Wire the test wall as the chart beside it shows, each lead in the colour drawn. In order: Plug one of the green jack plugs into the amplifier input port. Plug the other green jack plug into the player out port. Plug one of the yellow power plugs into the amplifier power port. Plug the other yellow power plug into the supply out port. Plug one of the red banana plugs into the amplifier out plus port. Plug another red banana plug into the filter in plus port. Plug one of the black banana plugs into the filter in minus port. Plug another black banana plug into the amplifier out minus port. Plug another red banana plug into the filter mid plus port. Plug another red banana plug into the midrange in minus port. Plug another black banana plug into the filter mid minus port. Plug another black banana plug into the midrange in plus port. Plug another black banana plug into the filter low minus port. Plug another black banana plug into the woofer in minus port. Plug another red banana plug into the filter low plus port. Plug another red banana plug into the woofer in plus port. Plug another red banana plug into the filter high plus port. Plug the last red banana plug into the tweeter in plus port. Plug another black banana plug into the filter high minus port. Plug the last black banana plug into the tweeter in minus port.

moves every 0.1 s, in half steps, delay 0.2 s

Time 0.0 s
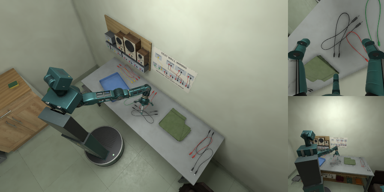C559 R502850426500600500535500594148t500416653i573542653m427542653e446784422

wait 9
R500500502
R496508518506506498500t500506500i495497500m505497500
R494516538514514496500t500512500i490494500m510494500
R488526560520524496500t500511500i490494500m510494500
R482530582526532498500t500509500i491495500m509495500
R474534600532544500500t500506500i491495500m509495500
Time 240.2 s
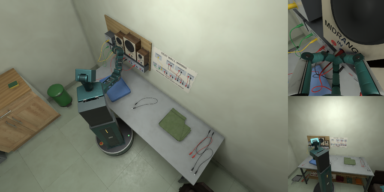C559 R433805580513568572593517467000t500488636i500500633m489506638e426825503

R512508512
hold
R510506510
R506504506
R500500502
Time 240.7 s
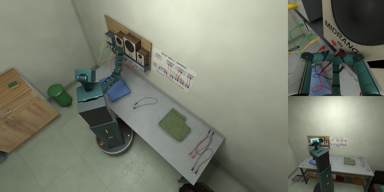C559 R433804581512568572593517468000t500488636i500500633m489506638e426824503

R498500500
R496502498
R496502496
Rt500519486i487493483m525486475
R494502498t500520485i485492481m526485472
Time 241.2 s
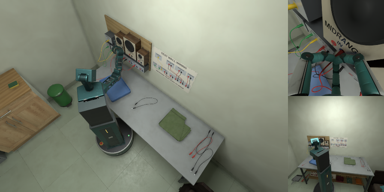C559 R433804580513568572593517467000t500489636i500500633m489506638e426825503

hold
Rt500516489i488493486m521488480
R496500498t500506497i496497496m508495495
Rt500499500i501500500m500500501
R498498498t500498500i501501500m499501500
R498494496t500494500i509505501m496502499
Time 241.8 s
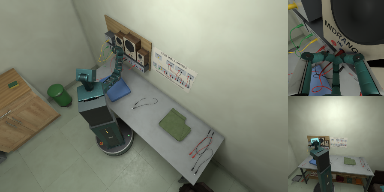C559 R433804580513568572593517467000t500488637i500500634m489506639e426825503

R500486486t500492499i514508501m494503497
R498476474t500495500i513508502
R496458456502498496500m497502499
R494444444504498490500t500501500
R504452458514494472500
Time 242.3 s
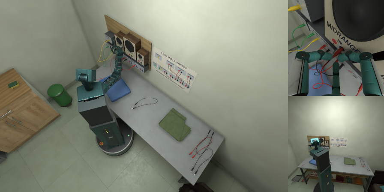C559 R432800576513568572593517467020t500480637i514508636m484509637e426824503

R516468480524490452500
R522482496528488442500
R522486502528488438500i501500500
R520486500526488438500
R518486496524488438500
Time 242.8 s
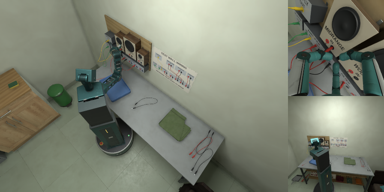C559 R435790569528546584596487475021t500481636i516509636m483510637e428824502

R518488492522490436500
R518490488520492434500
R518494484516492434500
R520496480512494434500
R526500476510496432500
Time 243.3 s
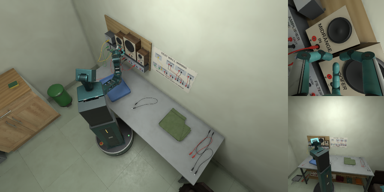C559 R441786568535508593576440476021t500481636i516509636m483510637e427834498

R530504472506498432500
R536512468500500432500
R540518464494502432500
R546526460490502432500
R550534454484504432500
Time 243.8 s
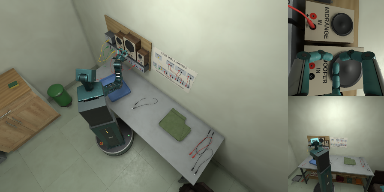C559 R448787560529482594528408474021t500481636i516509636m483510637e429844491

R556544450478504436500
R558552446472504438500
R562562444466504440500
R562570442462504444500
R562578442456504450500
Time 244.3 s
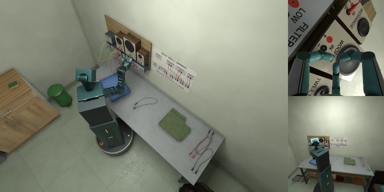C559 R463798547521486597470405493021t500481636i516509636m483510637e434852480

R562586442450502456500
R558592446446498464500
R554596448444496470500
R548600450442492476500
R544602450440490482500
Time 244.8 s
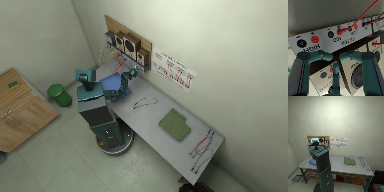C559 R479821532521520596434430529021t500481636i516509636m483510637e437859469

R538604450438488488500
R532604450436486492500
R526600448434482498500
R520596446434478502500
R516588442436476506500
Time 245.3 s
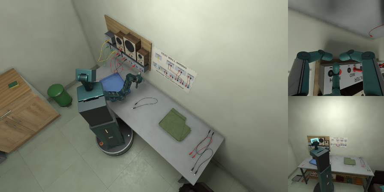C559 R490850518516566573422463550021t500481636i516509636m483510637e437861464

R510576444440478510500
R504546464462486508500
hold
hold
hold
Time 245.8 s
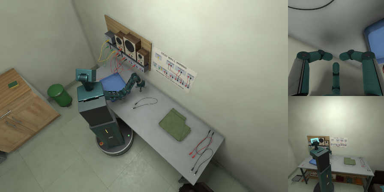C559 R492869505501593538415481549021t500481636i516509636m483510637e438859465

hold
hold
hold
R500500502
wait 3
R498526470476488508500
R496552442452476516500
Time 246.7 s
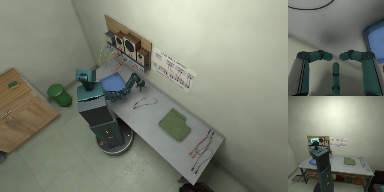C559 R492869505501593538415481549021t500481636i516509636m483510637e438859466

R494556430442472522500
R492546430442472526500
R488538428444470528500
R484534428448470530500
R480534432454474528500
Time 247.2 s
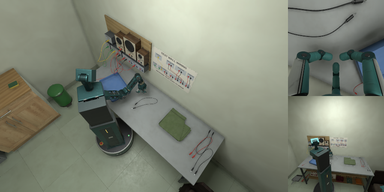C559 R490881488480598493408484537021t500481636i516509636m483510637e440857467

R476538436462480526500
R474540452478488516500
R478538470492496506500
R488524486498500500500
R496510496
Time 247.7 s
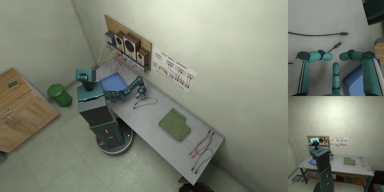C559 R484890472465584459407474526021t500481636i516509636m483510637e438860465

hold
R500500502
R500500500
R496510494502502500500
R492522488502506500500
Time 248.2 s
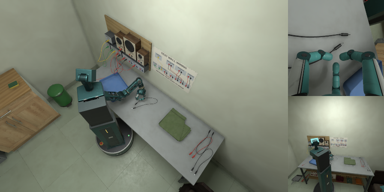C559 R483893471465584458407475527021t500481636i516509636m483510637e436862464

R490530484502508500500
R488534484504508502500
R488534484
R488530486
R488524488
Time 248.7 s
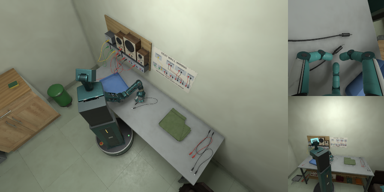C559 R481899467462585462409473531021t500481636i516509636m483510637e434865461

R490518492
R494512494
R498508496
hold
R498502500500502500500
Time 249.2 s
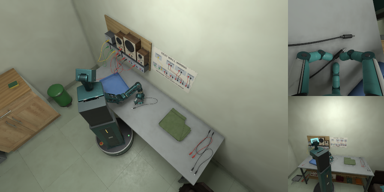C559 R479905465462585463409473531021t500481636i516509636m483510637e431868458

hold
hold
Rt500503500i498499500m503499500
R500502498t500505500i496498500m504497500
hold
R500502500t500504500i496498500m505497500
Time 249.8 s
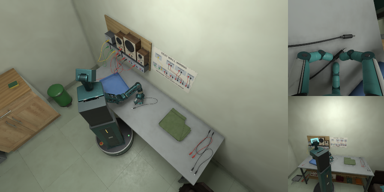C559 R478905465462585463409473532019t500483636i516509636m484509637e430869458

R500502500t500504500i496498500m505497500
R500502500t500504500i496498500
Rt500504500i500500501m505497500
R498504500t500503497i496498497m505497496
R498504500i495497496
